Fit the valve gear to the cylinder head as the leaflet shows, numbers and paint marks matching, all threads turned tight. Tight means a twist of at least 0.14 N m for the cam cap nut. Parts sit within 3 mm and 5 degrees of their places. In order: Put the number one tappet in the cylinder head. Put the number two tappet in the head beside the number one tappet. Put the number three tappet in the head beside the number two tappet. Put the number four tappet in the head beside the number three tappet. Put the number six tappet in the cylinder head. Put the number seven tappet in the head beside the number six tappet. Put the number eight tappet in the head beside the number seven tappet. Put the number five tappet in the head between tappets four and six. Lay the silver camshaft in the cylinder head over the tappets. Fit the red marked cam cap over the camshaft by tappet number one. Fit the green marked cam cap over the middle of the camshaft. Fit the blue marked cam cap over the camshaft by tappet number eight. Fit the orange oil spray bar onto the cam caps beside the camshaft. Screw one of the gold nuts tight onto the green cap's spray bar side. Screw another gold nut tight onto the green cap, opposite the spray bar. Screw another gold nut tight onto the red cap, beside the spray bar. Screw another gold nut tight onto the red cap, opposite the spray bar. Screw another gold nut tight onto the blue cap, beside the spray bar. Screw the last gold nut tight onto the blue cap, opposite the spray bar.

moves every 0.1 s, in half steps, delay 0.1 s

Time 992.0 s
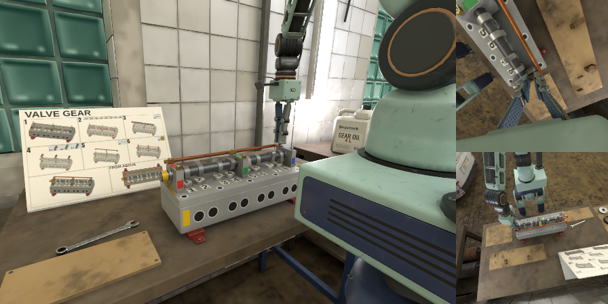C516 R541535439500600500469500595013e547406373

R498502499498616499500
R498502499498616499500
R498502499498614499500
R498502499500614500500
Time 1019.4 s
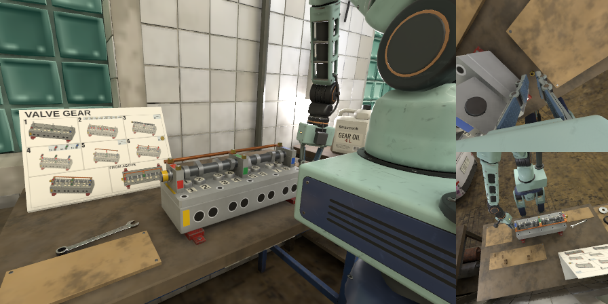C516 R562569431490599498599510510021e549422393

R500508500
hold
hold
hold
R498506499500500500496
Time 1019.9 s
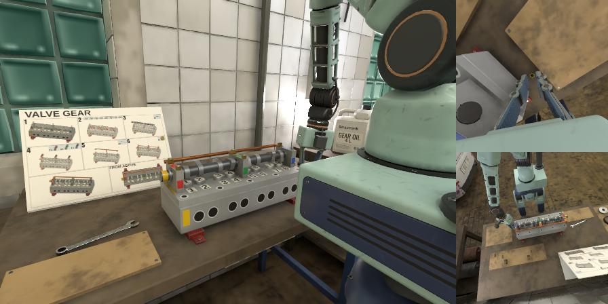C516 R562571431490599499599511510021e550423395

R496514498500502500500
R498518499
R500518500
R500514500
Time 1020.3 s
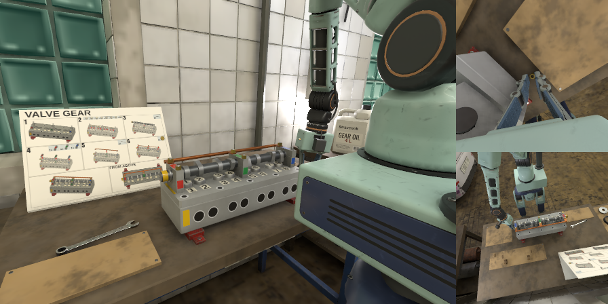C516 R562573431490599499599510509017e550425396

R500510500500500500491
hold
hold
hold
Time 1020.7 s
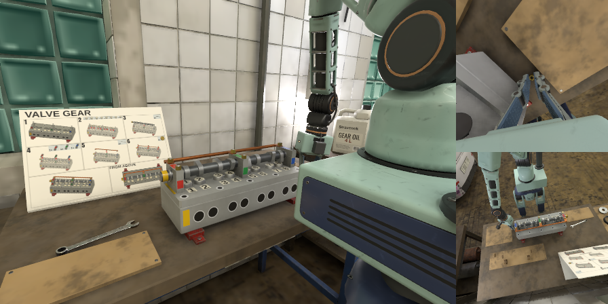C516 R562575431489599499599511509013e551426398

R500498500
R502480501
R504454500500496500500
R506428500502478501500
R506416500503456499500
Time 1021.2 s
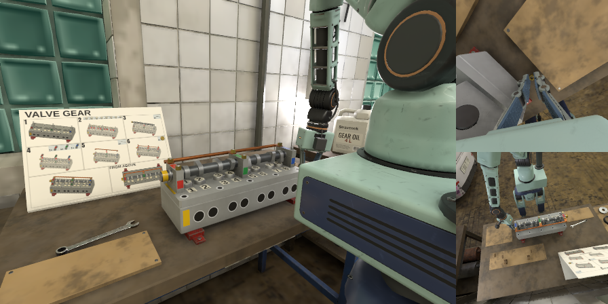C516 R562572431490599499599510510013e551423395

R504420502503432499500e498456452
R502434501503414499500
R501440503503408497500
R504440502505406498500
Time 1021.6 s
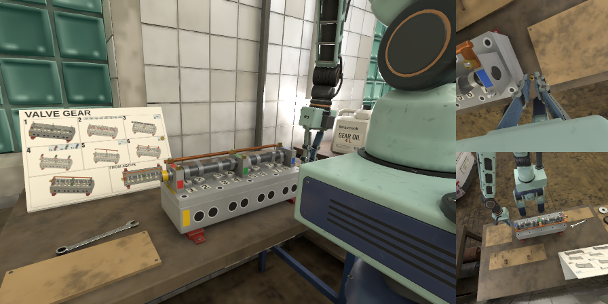C516 R563554431491600497583509555013e551413384

R502440501504408500500
R501442503504408500500
R499444502504408500500
R494446500504408500500
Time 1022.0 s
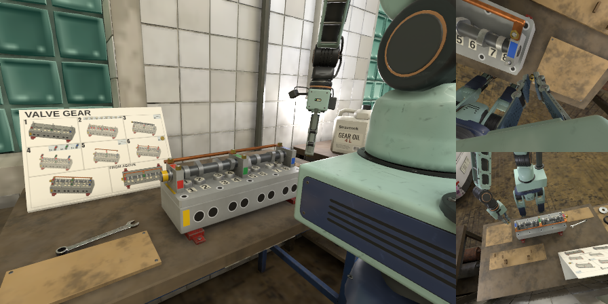C516 R564540431494600496527506596013e556406375

R484456496505408498500
R474468494505408498500
R461480490503410499500
R453490487503412499500
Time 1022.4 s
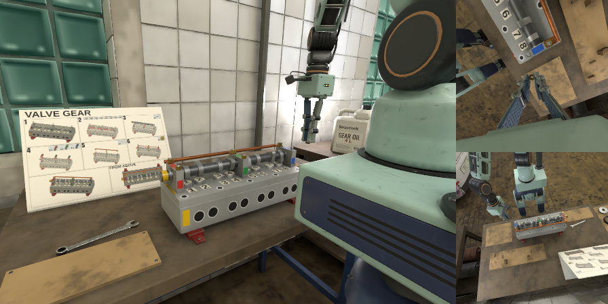C516 R560531431498600497459502591013e559401367

R453498487504422500500e490494483
R457502489504434502500
R469506492502454501500
R481510494502470501500
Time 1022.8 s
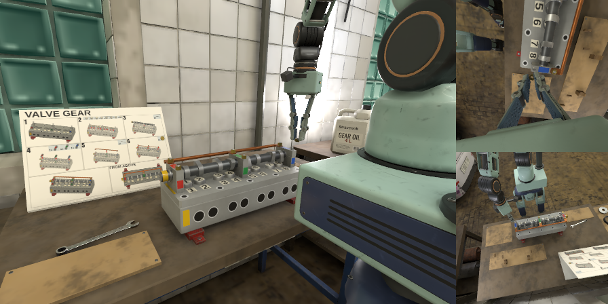C516 R552529428500600499418501557013e558400364

R488512497502484501500
R496510498
hold
hold
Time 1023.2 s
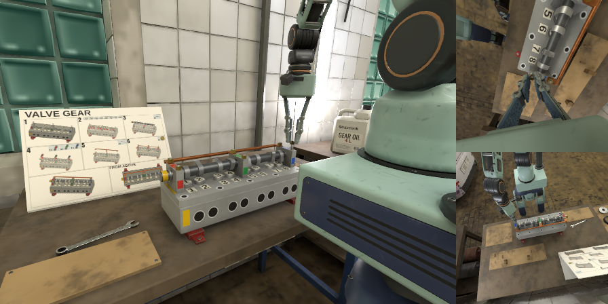C516 R548532427500600500408500540013e557400364

hold
R499500502496500494500
R499502502495500487500
R499502502495500487500
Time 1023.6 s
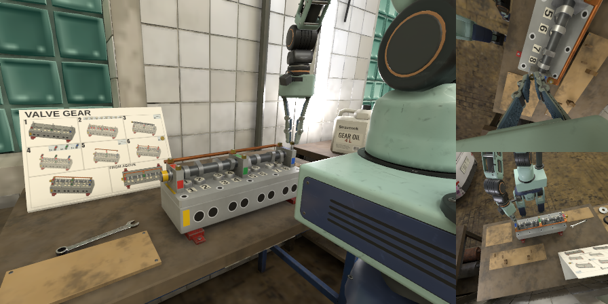C516 R548532427501600499408502540013e557401365

R499500502496500490500
R500500500499500493500
R498500499500500496500
hold
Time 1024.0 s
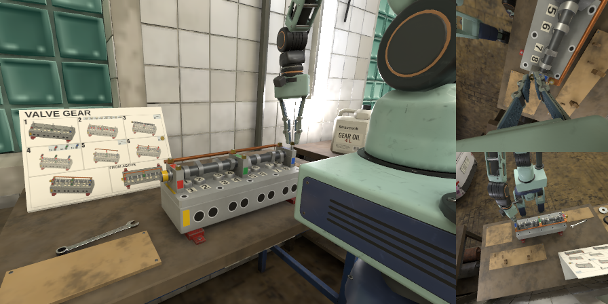C516 R548532428510599496409510540013e553402367

hold
hold
R500504500
R500508500
R500510500
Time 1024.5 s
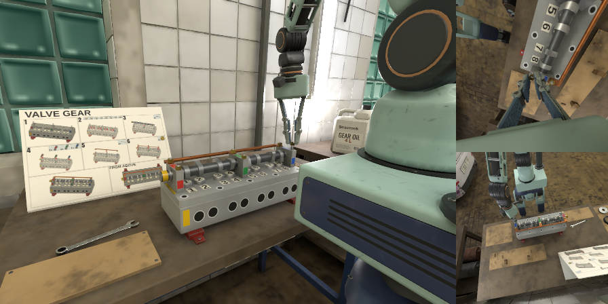C516 R548533427510599496409511540013e553402367

R500512500
R500512500
R500512500
R500508500
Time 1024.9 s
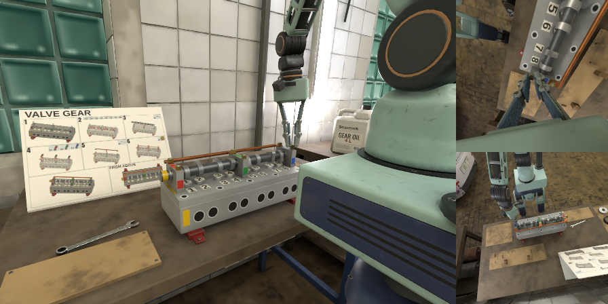C516 R548535427510599496409511540013e553403369

R500504500
hold
hold
R500482500
R504466502500502500500
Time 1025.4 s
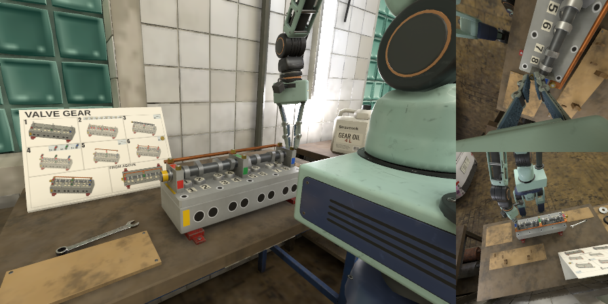C516 R548536427510599496409511540013e552403369

R515468506502516501500
R527480513503532503500
R546492521502552505500
R558498526504568506500
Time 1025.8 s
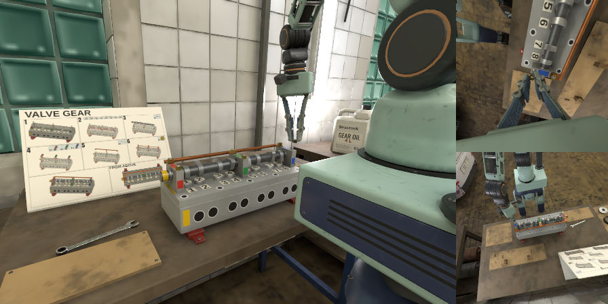C516 R551530429509600496414509551013e554402366

R564504528507574505500
R562506528508574506500
R562510528507574509500
R563516526506574511500
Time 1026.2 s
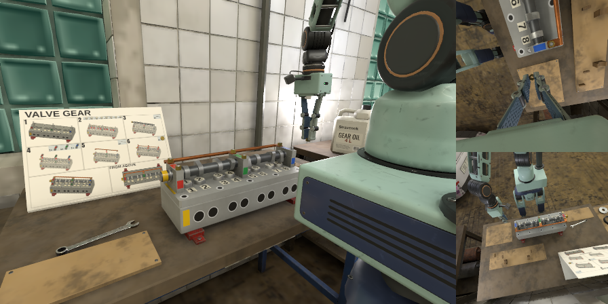C516 R564530435502600497452503588013e558403370

R561524525507574514500
R558530522509574515500
R557534519508572516500
R555538518509572519500e536518528
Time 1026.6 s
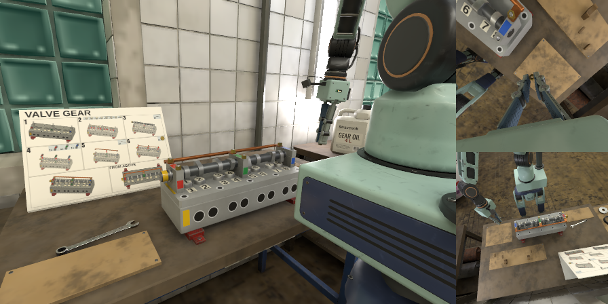C516 R577535440492600504507497600013e564406375

R554542520511572522500e542520528
R555544518512570524500
R555548518518564531500
R550552516526554537500
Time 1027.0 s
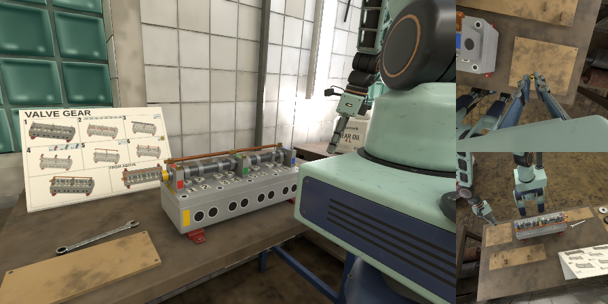C516 R589545444482597518559496581013e574410381

R541550510536538539500e635542493
R532544507542522535500
R523542507548512535500
R521544506557504541500e648616498
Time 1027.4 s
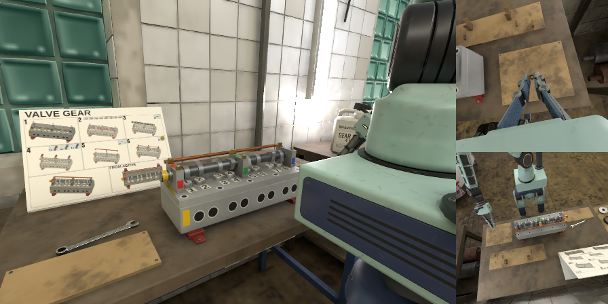C516 R598556447466582546581500559013e601419381

R519542506558502539500e609636523
R512532503541502526500e514614577
R506522502526502515500e442590610
R502514505520500510500e429584599
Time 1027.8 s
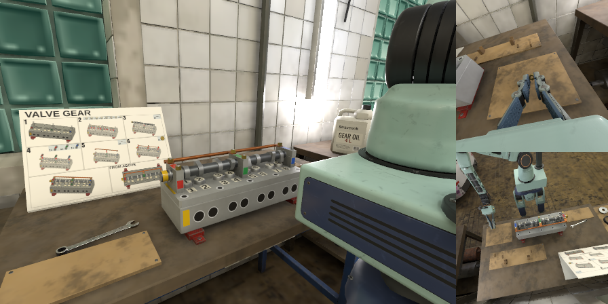C516 R603565447450549572583502556013e621444388

R503514503520500510500e452590569
R504516502521500511500e472590547
R502524501518500509500e488584530
R500532500512500507500e494578519
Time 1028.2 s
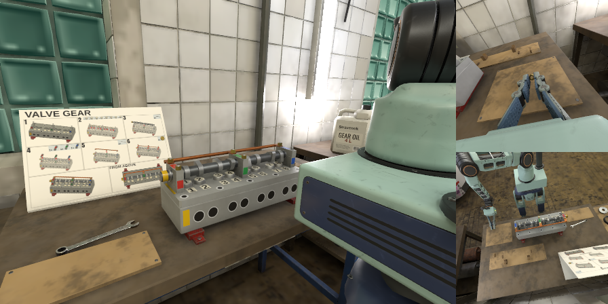C516 R604568448447536577583501556013e610462404

R500528500507500505500e498552510
R497518501e501526503
R497508501e497508503
Re500500500
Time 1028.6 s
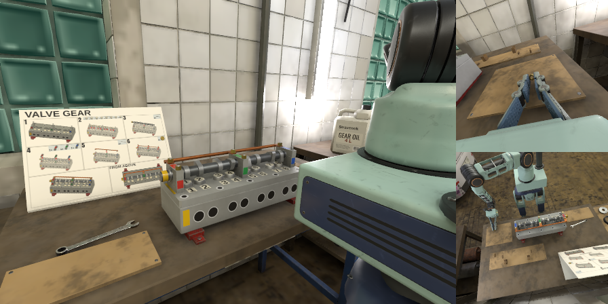C516 R604574448446527579583501556013e609474407

R500500500
hold
hold
R500504500
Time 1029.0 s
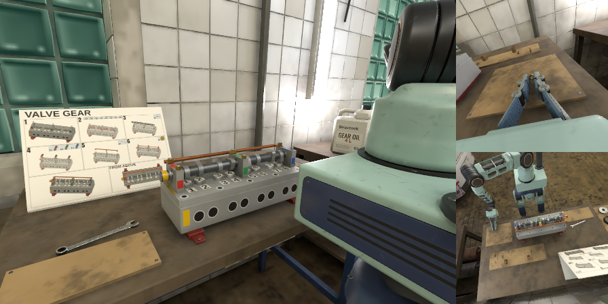C516 R604574448446528579583500556013e609474407

R500508500
R500510500
R500510500e497512503
R500508500e494508504
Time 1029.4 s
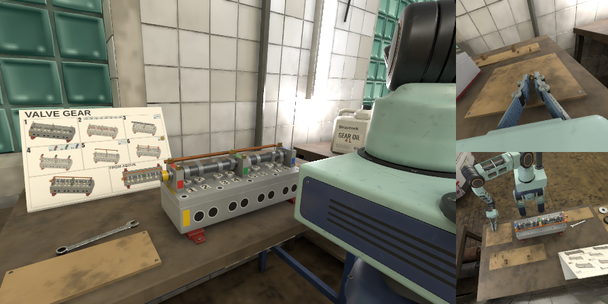C516 R604575448445527579582500557013e610475406

R500500500e497496501
Re497492501
hold
hold
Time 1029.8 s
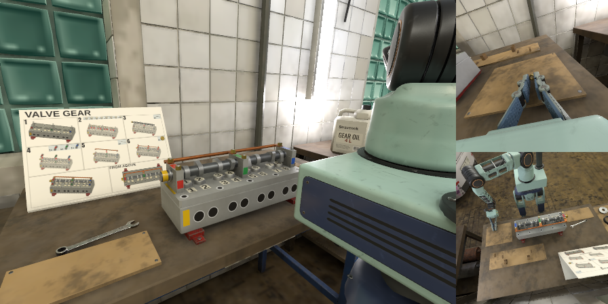C516 R604575448446528579583500556013e609476407

hold
hold
R500500500500500500517
hold
hold
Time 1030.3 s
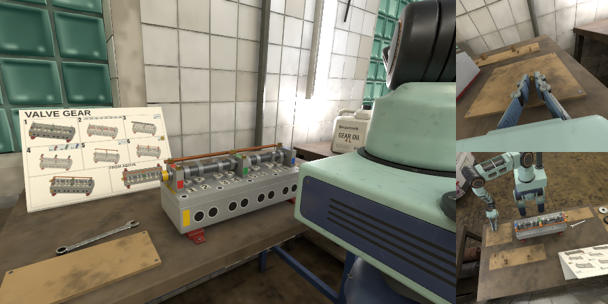C516 R604575448446528579582500557020e609476407

hold
R502490496497500497495
R506470492492500493500
R505462493480500485500
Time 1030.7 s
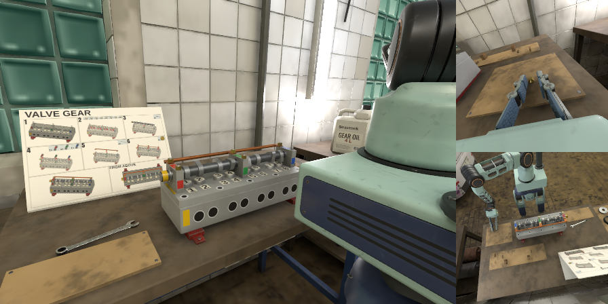C516 R604575448446529579583500556027e609474407

R501470498462498476500
R496478505450498469500
R495484507447500465500
R493490508447500465500e364418498
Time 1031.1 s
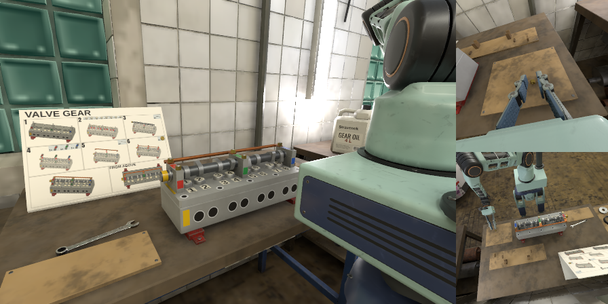C516 R605568447454560565582500557025e594454409

R492496510447500465500
R490500513448500464500
R491502516448500464500
R491504518450500464500e383518502
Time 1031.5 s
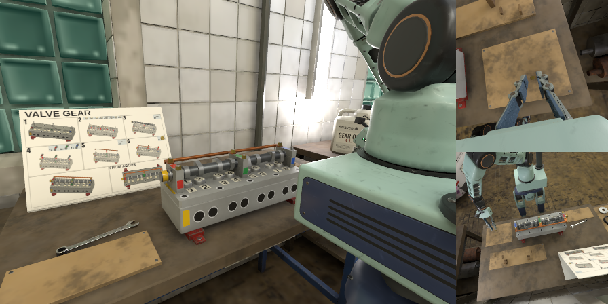C516 R603567449474590536582501557025e566440408

R492506519455500467500e393544508
R492506514464500472500
R496504509472500480500
R498502506481500488500
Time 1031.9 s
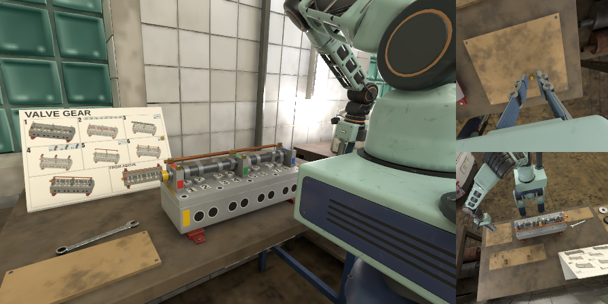C516 R601567452495600507582500557025e545447409

R498502504490500492500
hold
hold
hold
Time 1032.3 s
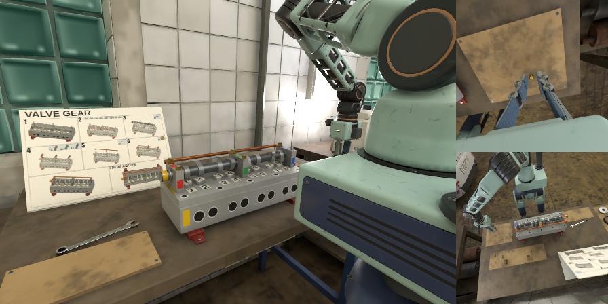C516 R601568453500600500582500557025e540451409

R498512499500506500500
R497524497500512500500
R497526497
R499520497
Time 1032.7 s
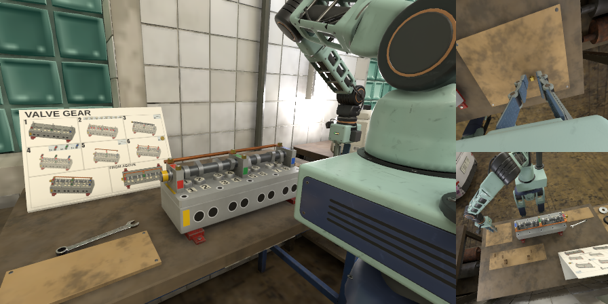C516 R600571453500600500585500552025e540453410

R501514498
R500508500500502500484
hold
hold
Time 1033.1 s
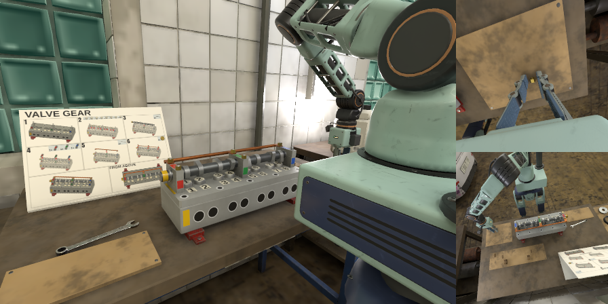C516 R600573452500600500586500552022e540454411

R500500500
hold
hold
R500498500502500501500
R501484498507498505500
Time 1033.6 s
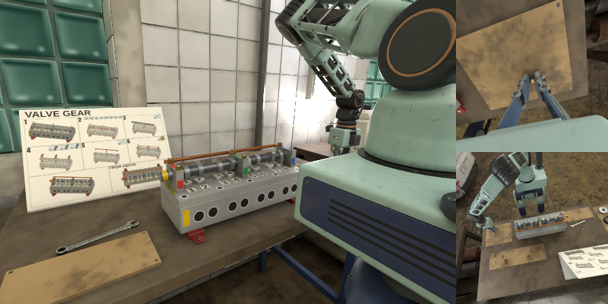C516 R600574452500600500586500552014e540454411

R502468496515498511500e520458489
R502472494530498521500e551440486
R503484493542498528500e587434488
R507490492550498531500e607450492
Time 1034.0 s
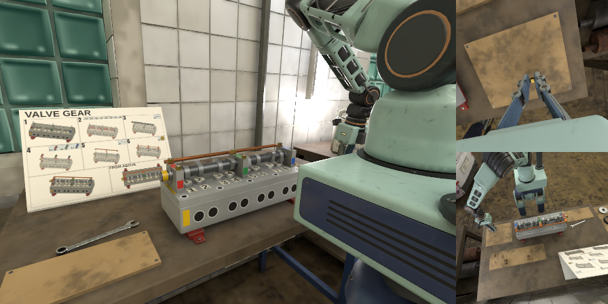C516 R600569452489598517585500553014e546446409

R505492493552498532500e614478497
R505498493552496532500e619510505
R507500494552496532500e624536510
R507504494553496535500e625562512
